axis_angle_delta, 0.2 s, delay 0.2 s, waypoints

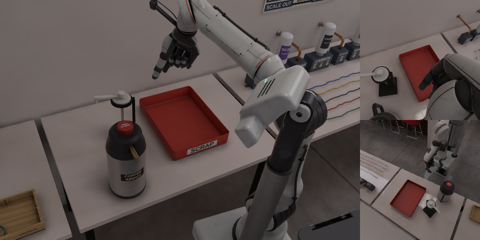R 557 188 1283, -3 46 -89, 71 -61 -34, 48, tips 21 18 176, 22 114 178, 9 62 106, -14 57 94, -30 55 85. Base. Camera -403 531 1986, 68 -30 -67, -35 -93 7

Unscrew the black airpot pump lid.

position: -2.5 9.4 -4.3; rotation: -0.59 0.38 -0.71 25.1; gripper: 4.9; thumb: 0.0 0.0 0.0; index: 0.0 -0.1 0.0; middle: 0.0 0.0 -0.1; ring: 0.0 0.0 0.0; little: 0.1 0.0 0.0
base: 0.0 0.0 0.0
